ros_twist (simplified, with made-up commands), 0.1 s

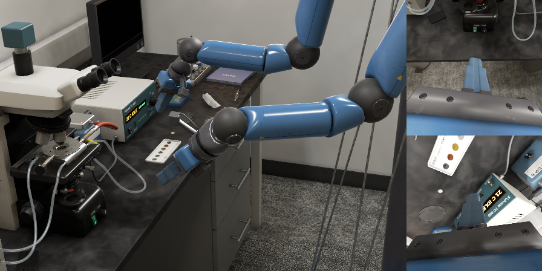R 476 -509 129, 35 -37 -86, 94 9 34, 0. L 668 8 191, 49 -54 -69, -80 -59 -11, 0. Camera 1102 1190 904, -37 -82 -44, -90 43 -3

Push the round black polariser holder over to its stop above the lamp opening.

right_twist: {linear: {x: 0.030, y: -0.063, z: -0.053}, angular: {x: -0.74, y: 0.16, z: 1.01}}
right_gripper: {position: 0.000}
left_twist: {linear: {x: 0.122, y: -0.031, z: -0.043}, angular: {x: -0.50, y: -0.20, z: 0.64}}
left_gripper: {position: 0.000}
